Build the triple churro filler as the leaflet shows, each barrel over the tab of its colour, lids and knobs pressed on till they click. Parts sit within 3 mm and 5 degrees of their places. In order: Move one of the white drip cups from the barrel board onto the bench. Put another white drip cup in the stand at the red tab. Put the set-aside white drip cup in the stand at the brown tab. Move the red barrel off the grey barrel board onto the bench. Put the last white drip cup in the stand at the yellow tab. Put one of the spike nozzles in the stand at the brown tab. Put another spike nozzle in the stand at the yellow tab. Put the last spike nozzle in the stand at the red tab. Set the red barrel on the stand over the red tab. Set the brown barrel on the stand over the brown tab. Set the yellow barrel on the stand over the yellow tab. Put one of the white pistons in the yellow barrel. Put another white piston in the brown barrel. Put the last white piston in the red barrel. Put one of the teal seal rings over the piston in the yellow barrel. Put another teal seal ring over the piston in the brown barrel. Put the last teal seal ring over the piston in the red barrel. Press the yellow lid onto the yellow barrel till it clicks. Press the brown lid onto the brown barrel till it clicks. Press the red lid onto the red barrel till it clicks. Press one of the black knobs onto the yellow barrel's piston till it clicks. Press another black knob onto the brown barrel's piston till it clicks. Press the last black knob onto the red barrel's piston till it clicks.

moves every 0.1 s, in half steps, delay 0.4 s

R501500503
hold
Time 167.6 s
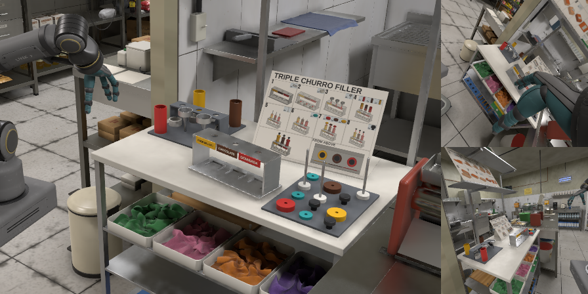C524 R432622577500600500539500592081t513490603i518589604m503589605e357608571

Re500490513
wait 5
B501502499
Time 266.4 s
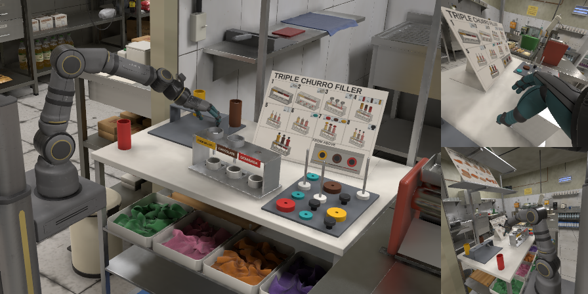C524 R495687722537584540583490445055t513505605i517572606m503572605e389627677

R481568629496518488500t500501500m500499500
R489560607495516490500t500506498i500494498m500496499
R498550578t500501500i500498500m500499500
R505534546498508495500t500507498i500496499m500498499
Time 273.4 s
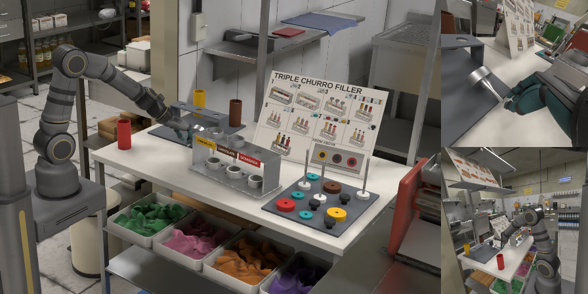C524 R473709734515591539594499465020t513523606i518555607m503557607e390627681

R471488581457510521500
R473488582457510521500
R477490581457510521500
R491496578462508518500
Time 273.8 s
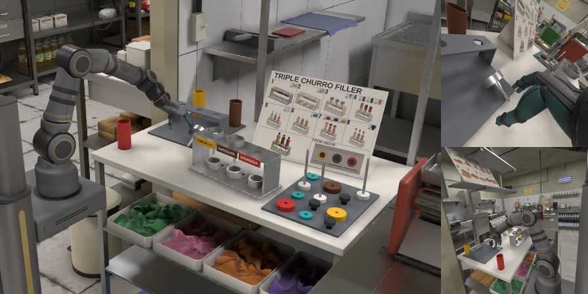C524 R469704743508598519592499462065t513501605i518578606m503578606e392629685

R507502570469506516500
R519506554479504512500
R525508537
R520506520
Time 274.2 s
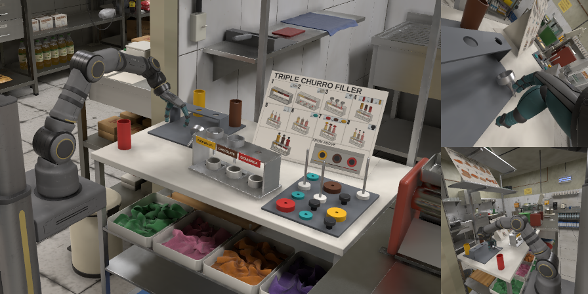C524 R464702755498600496590500457066t512500605i518578605m503578606e399636698

hold
hold
hold
hold
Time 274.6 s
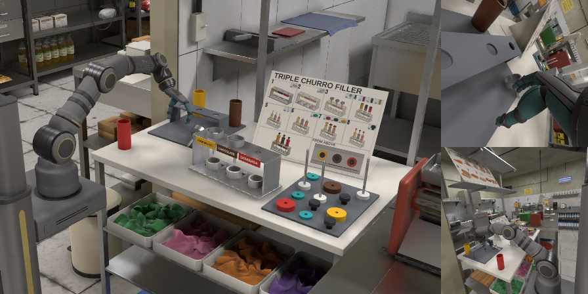C524 R466703763492598484589500455066t512500605i518578605m503578606e406649711

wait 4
R501498498
hold
hold
hold
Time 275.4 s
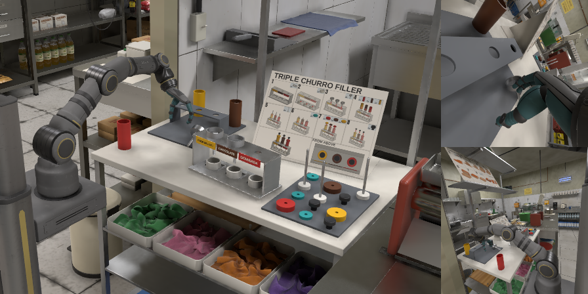C524 R467703764492598484589500455066t512500605i518578605m503578606e407652713

hold
R503490499e505490498
R503472499e505474498
R503454499e505458498
R500444500e503448499
R500448500e502446501
R500462500e500458500
hold
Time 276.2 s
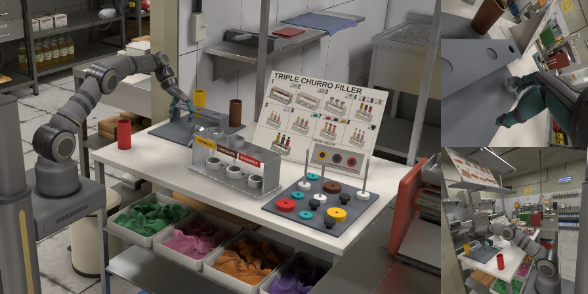C524 R468701764492598484589500455066t512500605i518578605m503578606e407651713

hold
hold
hold
B500498500
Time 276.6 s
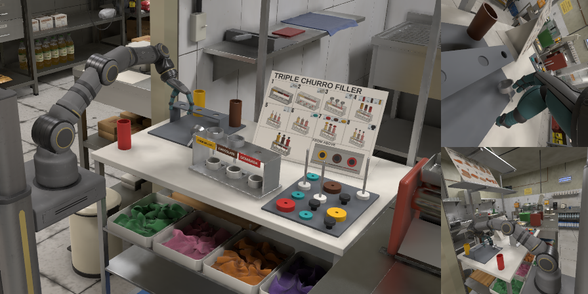C524 R468694764492598484589500455066t512500605i518578605m503578606e407643712

B502487500
B503472500
B505459500
B505456500
B505462500
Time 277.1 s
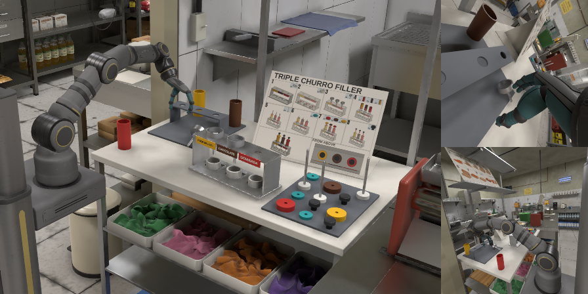C524 R468693764492598484589500455066t512500605i518578605m503578606e407642712

B503477500
hold
hold
hold
